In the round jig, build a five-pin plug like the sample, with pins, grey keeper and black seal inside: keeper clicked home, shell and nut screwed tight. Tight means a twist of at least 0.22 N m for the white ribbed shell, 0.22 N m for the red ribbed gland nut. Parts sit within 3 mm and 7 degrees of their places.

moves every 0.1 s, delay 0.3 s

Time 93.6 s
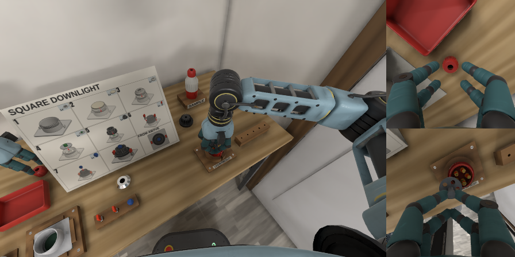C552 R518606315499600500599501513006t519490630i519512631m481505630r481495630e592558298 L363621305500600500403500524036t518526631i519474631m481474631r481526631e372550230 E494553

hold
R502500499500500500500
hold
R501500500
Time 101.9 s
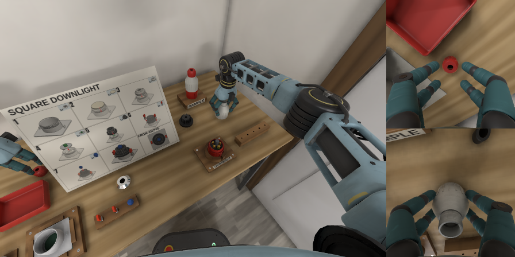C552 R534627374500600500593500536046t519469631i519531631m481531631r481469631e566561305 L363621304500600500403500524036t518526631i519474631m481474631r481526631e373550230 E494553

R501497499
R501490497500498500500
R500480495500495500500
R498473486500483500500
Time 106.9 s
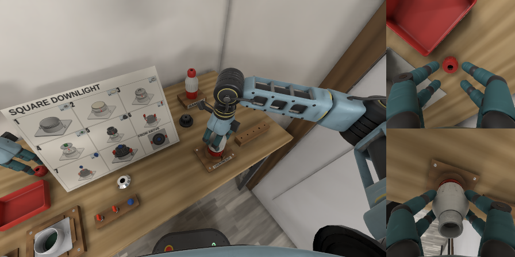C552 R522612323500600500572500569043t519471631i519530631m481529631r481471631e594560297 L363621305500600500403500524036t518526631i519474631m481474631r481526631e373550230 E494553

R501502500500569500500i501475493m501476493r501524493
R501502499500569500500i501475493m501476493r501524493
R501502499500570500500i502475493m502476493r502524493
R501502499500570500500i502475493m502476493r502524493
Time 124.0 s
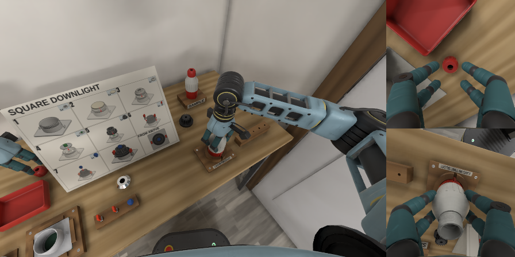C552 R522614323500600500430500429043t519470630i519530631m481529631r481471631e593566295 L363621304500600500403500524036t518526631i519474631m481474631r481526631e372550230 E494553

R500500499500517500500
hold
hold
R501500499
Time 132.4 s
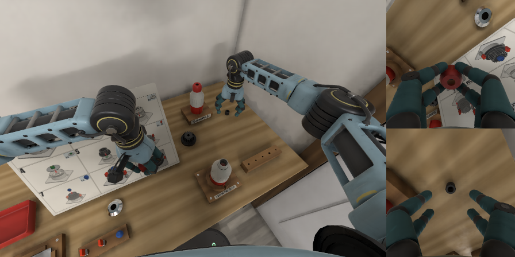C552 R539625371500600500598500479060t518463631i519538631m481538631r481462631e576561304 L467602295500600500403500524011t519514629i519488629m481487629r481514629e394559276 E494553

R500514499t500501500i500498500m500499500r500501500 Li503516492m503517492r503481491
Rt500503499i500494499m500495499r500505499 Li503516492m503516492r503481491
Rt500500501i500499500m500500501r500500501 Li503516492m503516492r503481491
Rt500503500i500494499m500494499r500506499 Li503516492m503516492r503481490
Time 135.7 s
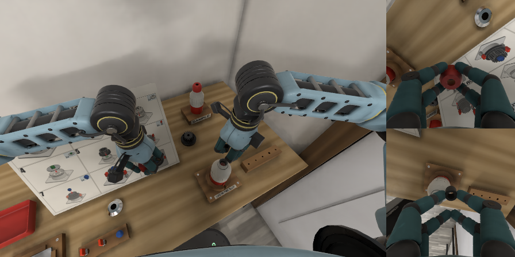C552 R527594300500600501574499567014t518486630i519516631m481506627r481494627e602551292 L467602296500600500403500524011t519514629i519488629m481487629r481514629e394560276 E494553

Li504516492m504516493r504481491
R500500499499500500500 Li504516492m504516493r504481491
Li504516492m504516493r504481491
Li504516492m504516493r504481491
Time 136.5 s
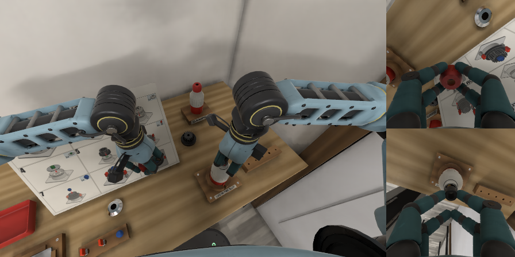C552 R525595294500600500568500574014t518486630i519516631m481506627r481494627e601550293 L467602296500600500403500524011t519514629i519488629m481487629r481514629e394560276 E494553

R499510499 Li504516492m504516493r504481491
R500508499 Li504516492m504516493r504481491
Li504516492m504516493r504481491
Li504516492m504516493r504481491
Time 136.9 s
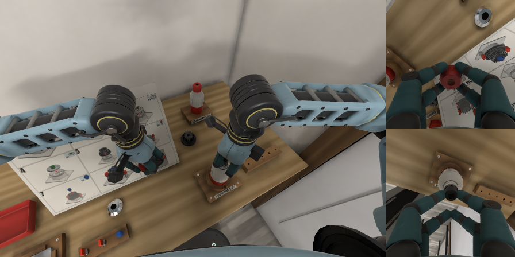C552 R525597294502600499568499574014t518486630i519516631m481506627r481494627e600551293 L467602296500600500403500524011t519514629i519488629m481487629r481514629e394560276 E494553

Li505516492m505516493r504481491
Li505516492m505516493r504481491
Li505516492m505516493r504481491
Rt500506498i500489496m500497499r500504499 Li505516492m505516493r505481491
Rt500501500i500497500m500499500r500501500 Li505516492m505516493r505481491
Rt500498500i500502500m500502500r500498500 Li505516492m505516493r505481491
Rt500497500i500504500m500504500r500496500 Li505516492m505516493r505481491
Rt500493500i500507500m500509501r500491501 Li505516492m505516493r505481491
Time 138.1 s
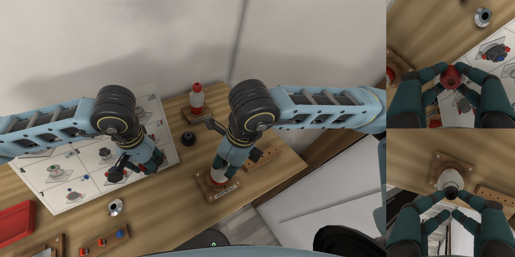C552 R525598294502600500568499574021t518482631i519520631m481510628r481490628e600552293 L467602296500600500403500524011t519514629i519488629m481487629r481514629e394560276 E494553

Rm500504501 Li505516492m505516493r505481491
R500496500 L504499499i505516492m505516493r505481491
R502484506500501501500 L516496499i505516492m505516493r505481491
R504476517500503501500r500499500 L531493500500501500500i505516492m505516493r505481491
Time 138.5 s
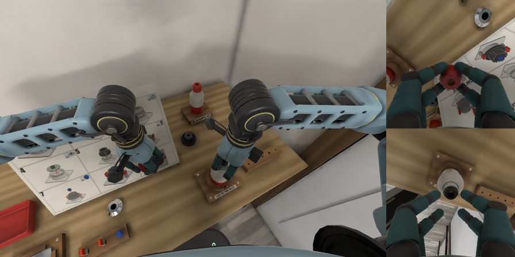C552 R525598294502600500568499574032t518476631i519524631m481521630r481479630e600552293 L467602296500600500403500524011t519514629i519488629m481487629r481514629e394560276 E494553

R510482538500506501500 L547490501500502500500i505516492m505516493r505481491
R515493556500509501500 L558488501i505516492m505516493r505481491e552487536
R518502568500511501500 L564487501500503499500i505516492m505516493r505481491e557482534
R519505571501512500500 L566487501i505516492m505517493r505481491e560482529
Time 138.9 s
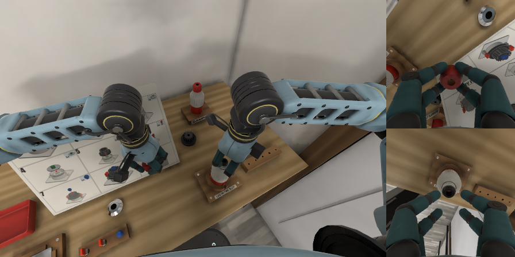C552 R526594296501600500568500573032t518476631i519524631m481523631r481477631e601550293 L471601296500600500403500525011t519514629i519488629m481487629r481514629e398560280 E494553

R518506572501513500500 L566487500501503499500i505516492m505517493r505481491
R518507572502513499500 L565486500i505516492m505517492r505481490
R518507572502513500500 L565486500501503499500i505516492m505517492r505481491
R518507569502512499500 L561488500i505516492m505517492r505481491
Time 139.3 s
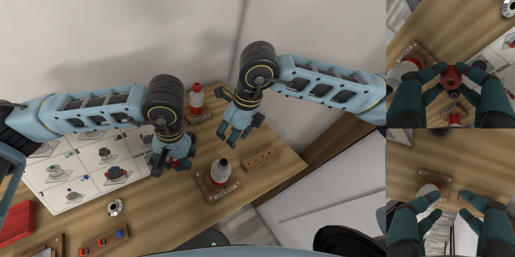C552 R531593316500600498576501565032t518476631i519524631m481523631r481477631e602550292 L491597296499600499404500527011t519514629i519488629m481487629r481514629e416555291 E494553

R515505560502510500500 L548496499i505516492m505517492r505481491
R511504546502508499500 L533502499501501498500i505516492m505517492r505481491
R506502527 Li505516492m505517492r505481491
L506502499i505516492m505517492r505481491
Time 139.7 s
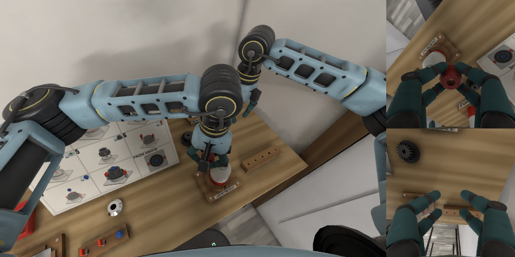C552 R537596341500600498585501552032t518476631i519524631m481523631r481477631e597551295 L513593297499600499405499530011t519514629i519488629m481487629r481514629e438551296 E494553

Li505516492m505517492r505481491
Li505516492m505517492r505481491
Li505516492m505517492r505481491
Li505516492m505517492r505481491
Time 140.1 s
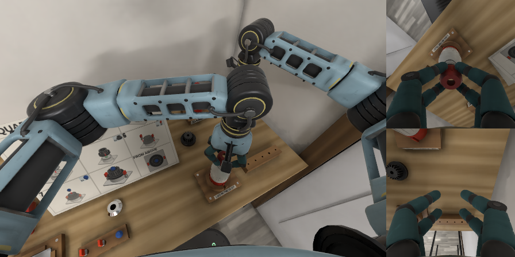C552 R540597353500600498589500546032t518476631i519524631m481523631r481477631e592551298 L521594296500600500405500531011t519514629i519488629m481487629r481514629e446551296 E494553

Li505516492m505517492r505481491
L498499499i506516492m506517492r505481491
R498499499 Li506516492m506517492r505481490
L498499499i506516492m506517492r505481490
Li506516492m506517492r505481491
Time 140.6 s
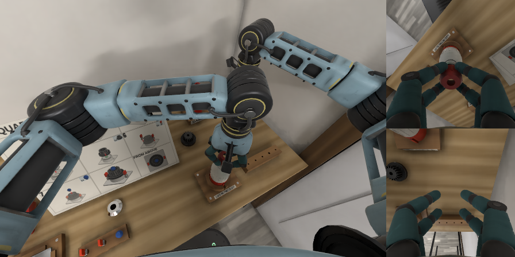C552 R540597353500600499589500546032t518476631i519524631m481523631r481477631e592551298 L522594296500600500405500531011t519514629i519488629m481487629r481514629e446551296 E494553

Li506516492m506517492r506481491
Li506516492m506517492r506481491
Li506516492m506517492r506481491
Li506516492m506517492r506481491
L499502499i506516492m506517492r506481491
L500505499i506516492m506517492r506481491
L500509498i506516492m506517492r506481490
L500512498i506516492m506517492r506481490
L500514498i506516492m506517492r506481491
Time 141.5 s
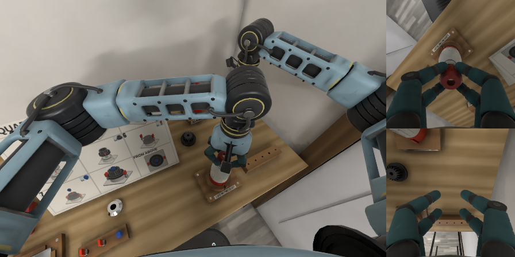C552 R540597353500600500589500546032t518476631i519524631m481523631r481477631e592551298 L521594297500600500405500531011t519514629i519488629m481487629r481514629e446551296 E494553

L500514499i506516492m506517492r506481491
L500510499i506516492m506517492r506481491
L499505499i506516492m506517492r506481491
Li506516492m506517492r506481491
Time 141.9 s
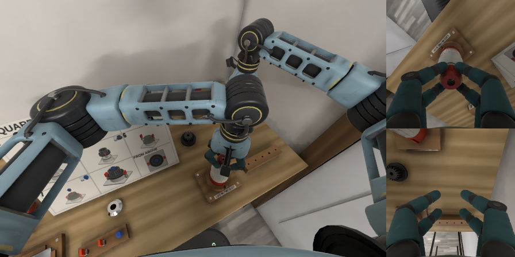C552 R540597353500600500589500546032t518476631i519524631m481523631r481477631e592551298 L522598296500600500405500531011t519514629i519488629m481487629r481514629e446552296 E494553

Li506516492m506517492r506481491
Li506516492m506517492r506481491
Li506516492m506517492r506481491
L499500499500505500500i506516492m506517492r506481491
L499500499500519500500i506516492m506517492r506481491
L499500499500536500500i506517492m506517492r506481491
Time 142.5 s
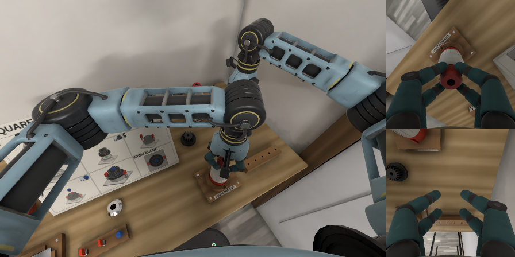C552 R540597353500600500589500546032t518476631i519524631m481523631r481477631e592551298 L522600296500600500405500531011t519514629i519488629m481487629r481514629e445554296 E494553

L499501499500551500500i506517492m506517492r506481491
L499501499500561500500i506517492m506517492r506481491
L499500499500566500500i506517492m506517492r506481491
L499500499500569500500i506517492m506517492r506481491
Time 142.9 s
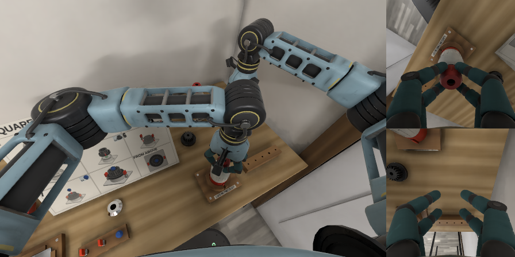C552 R540597353500600500589500546032t518476631i519524631m481523631r481477631e592551298 L522600296500600500416500554011t519514629i519488629m481487629r481514629e445553296 E494553

L499500499500569500500i506517492m506517492r506481491
L499500499500569500500i506517492m506517492r506481491
L499500499500569500500i506517492m506517492r506481491
L499500499500569500500i506517492m506517492r506481491
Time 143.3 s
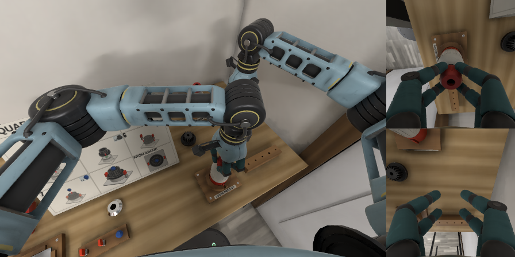C552 R540597353500600500589500546032t518476631i519524631m481523631r481477631e592551298 L522600296500600499477501597011t519514629i519488629m481487629r481514629e445552296 E494553

L499500499501569500500i506517492m506517492r506481491
L499500499501569499500i506517492m506517492r506481491
L499500499500569499500i506517492m506517492r506481491
L499500499500569500500i506517492m506517492r506481491e500501500
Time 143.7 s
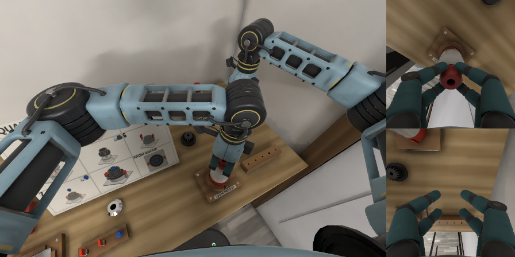C552 R540597353500600500589500546032t518476631i519524631m481523631r481477631e592551298 L522600296500600499554501584011t519514629i519488629m481487629r481514629e445551296 E494553

L499500499500569500500i506517492m506517492r506481491
R499499499 L500500499500569500500i506517491m506517491r506481490
L500500499500569499500i506517491m506517491r506481490
L500500499500569499500i506517492m506517492r506481491
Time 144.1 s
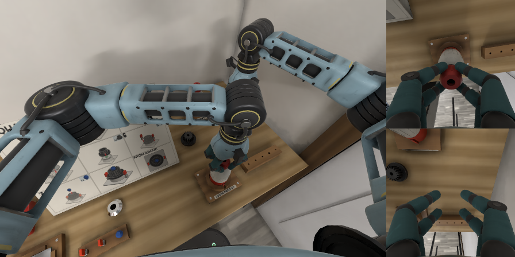C552 R540597353500600500589500546032t518476631i519524631m481523631r481477631e592551298 L521600297500600500598501519011t519514629i519488629m481487629r481514629e445550296 E494553

L499500499500569499500i506516492m506517492r506481491
L499500499500569500500i506516492m506517492r506481490
L499500499500569500500i506516492m506517492r506481490
L500500499500569500500i506517492m506517492r506481491
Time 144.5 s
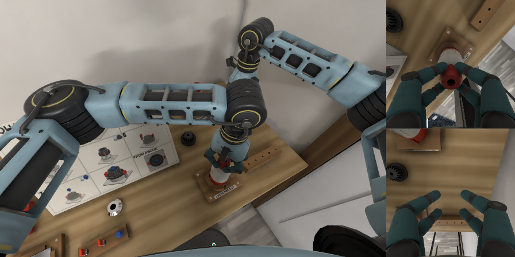C552 R540596353500600500589500546032t518476631i519524631m481523631r481477631e592551298 L522600297500600500582500442011t519514629i519488629m481487629r481514629e446549296 E494553

L500500499500569500500i506517492m506517492r506481491
L499500498500569500500i506517492m506517492r506481491
L499500498500569500500i506517492m506517492r506481491
L499500499500569500500i506517491m506517492r506481490
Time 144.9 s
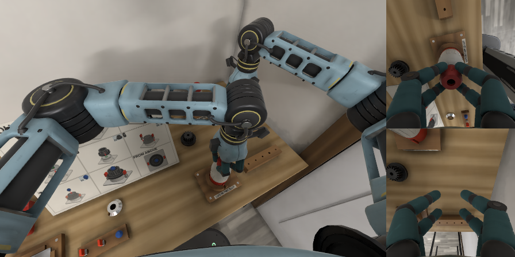C552 R540596353500600500589500546032t518476631i519524631m481523631r481477631e592551298 L522600297500600500515500401011t519514629i519488629m481487629r481514629e445549296 E494553

L499500499499569500500i506517491m506517492r506481490
L499500499499567500500i506517492m506517492r506481491
L499500499500561500500i506516492m506517492r506481491
L499500498500550500500i506516492m506517492r506481490
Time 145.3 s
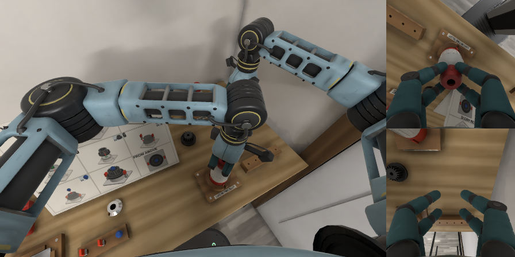C552 R540596353500600500589500546032t518476631i519524631m481523631r481477631e592551298 L522600296500600500439500421011t519514629i519488629m481487629r481514629e445548296 E494553

L499500498500532500500i506516492m506517492r506481490
Li506517492m506517492r506481490
L499500499i506517492m506517492r506481491
Li506517492m506517492r506481491
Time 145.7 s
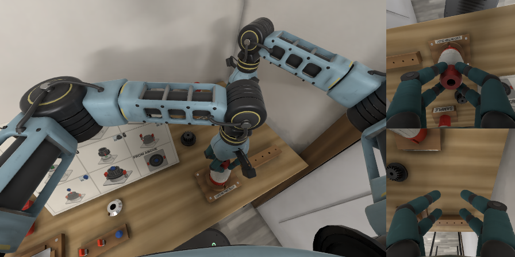C552 R540596353500600500589500546032t518476631i519524631m481523631r481477631e592551298 L522600296500600500403500476011t519514629i519487629m481487629r481514629e445548296 E494553

Li506516492m506517492r506481491
Lt499493497i503515493m503515493r503483492
Lt499497499i503507497m503507497r503492497
L499500499500499500500t500501500i500499500m500499500r500501500
L499500499500489500500t500502500i500497500m500497500r500503500
L499500499500474500500t500504500i500496500m500496500r500504500
L499500499500456500500
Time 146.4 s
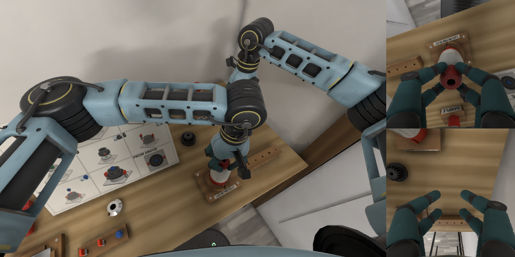C552 R540596353500600500589500546032t518476631i519524631m481523631r481477631e592551298 L522600296500600500401500484012t519515629i519487629m481486629r481515629e445548296 E494553

Re498500501 L499500499500443500500e500505500
L499499499500435500500
L499499499501432500500
L499499498501431500500i500498500m500499500
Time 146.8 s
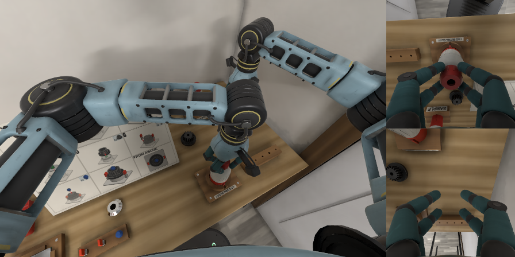C552 R540596353500600500589500546032t518476631i519524631m481523631r481477631e592551298 L522601296500600500412499453020t519519629i519483629m481482629r481519629e445548296 E494553

L500499498501431500500
L500499499500431500500t500501501i500498501m500498501r500501501
L499500499500432500500t500502501i500497501m500498501r500502501
L499500499500431500500m500498501r500502501
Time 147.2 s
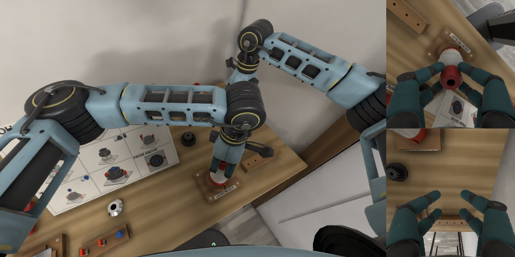C552 R540597353500600500589500546032t518476631i519524631m481523631r481477631e592551298 L522601296500600500471500404021t519519629i519482629m481482629r481519629e445550296 E494553

L499499499501431500500t500502501m500498501r500502501
L499499499501431500500t500502501i500498501m500498501r500502501
L499499499501431500500t500502501i500498501m500498501r500502501
L499499499500431500500i500498501m500498501r500502501
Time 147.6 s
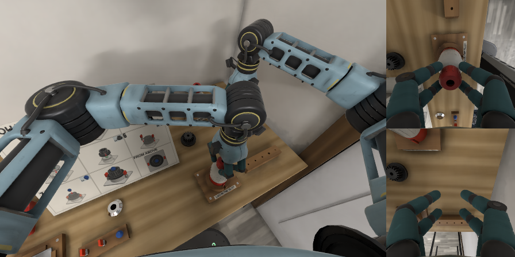C552 R540597353500600500589500546032t518476631i519524631m481523631r481477631e592551298 L522601296500600499549500413025t519521630i519479630m481480630r481520630e446550296 E494553

L499499499500431500500t500501500e500504500
Re500498500 L499500499500432500500i500499500
L499500499500432500500t500501500i500499500
L499500499500431500500
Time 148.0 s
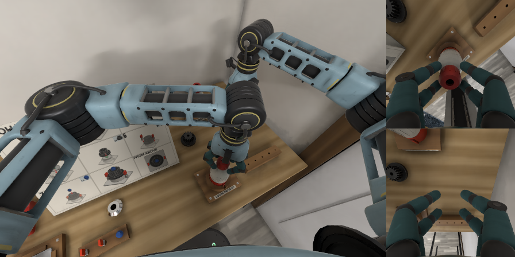C552 R540597353500600500589500546032t518476631i519524631m481523631r481477631e592551298 L522601296500600500597500475029t519522631i519478631m481478631r481522631e445550296 E494553

L499499498500431500500
L499499498500431500500
L500499499500431501500
L500500499500431501500e502506499
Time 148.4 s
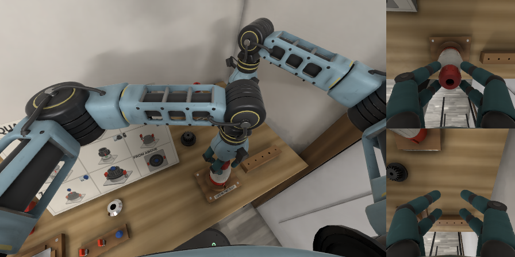C552 R540597353501600500589500546032t518476631i519524631m481523631r481477631e592550298 L522601296500600499585500553031t519523631i519477631m481477631r481523631e445550296 E494553

L500500499500431501500
L499500499500431500500
L499500499501431500500
L499499499501431500500
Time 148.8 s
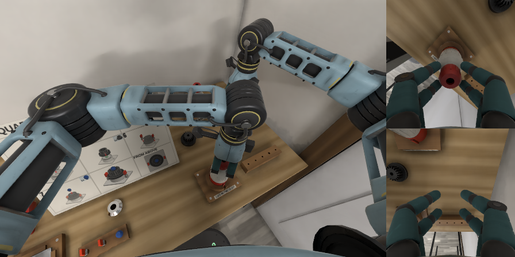C552 R540597353500600500589500546032t518476631i519524631m481523631r481477631e592551298 L522601296500600500521501598031t519523631i519477631m481477631r481523631e446552296 E494553

L499499499500432500500
L499499499500436500500
L499499499500443500500
L499500499500459500500
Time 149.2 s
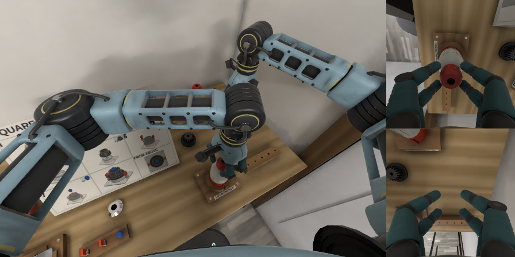C552 R540598353500600499589500546032t518476631i519524631m481523631r481477631e592551298 L522602296500600500444500583031t519523631i519477631m481477631r481523631e446554295 E494553

hold
L499500499500491500500
L499499499
hold
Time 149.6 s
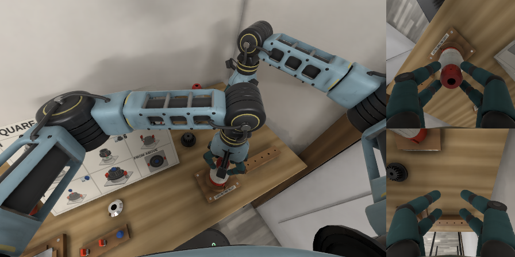C552 R540598353500600500589500546032t518476631i519524631m481523631r481477631e592551298 L522602296500600500406500535031t519523631i519477631m481477631r481523631e446555295 E494553

hold
Lt500492500i500508500m500509500r500495500
L499500499500501500500t500489500i500511500m500510500
Lm500505500r500494500
L499500499500503500500t499500500i500505500m500505500r500494500
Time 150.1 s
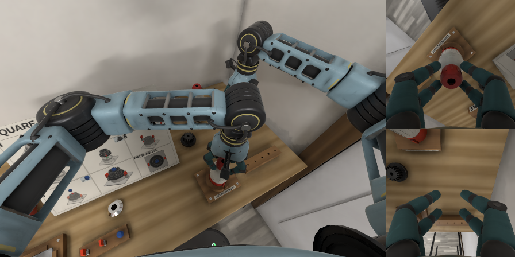C552 R540598353500600500589500546032t518476631i519524631m481523631r481477631e592551298 L522602296500600500405500531031t519523631i519477631m481477631r481523631e446555295 E494553

L499499499500516500500t500502500i500499500m500501500r500495500
L499499499500531499500t500495498i500507498m500507498r500494498
L499500499500548499500t500485494i500519492m500518492r500483492
L499500499500559500500t500478490i500531483m500528484r500473485
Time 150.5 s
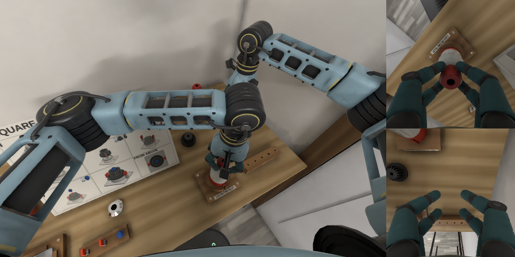C552 R540598353500600500589500546032t518476631i519524631m481523631r481477631e592551298 L522602296500600500405500532015t519516632i519485632m481484631r481518631e446555295 E494553

L499500498500566500500t500477488i500535478m500532480r500468481
L500499498500568500500t499478489i500534479m500531481r500470482
L499499499500569500500m500530483
L499499499500569499500i500533480m500527484r500472484
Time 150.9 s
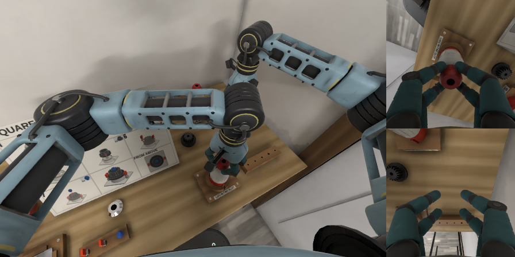C552 R540598353500600499589500546032t518476631i519524631m481523631r481477631e592551298 L522602296500600500430500572012t519513630i519486631m481487631r481514630e445554295 E494553

L499499499500569499500t498480490
L499499499500569499500
L500499499501569499500
L500499499501569499500
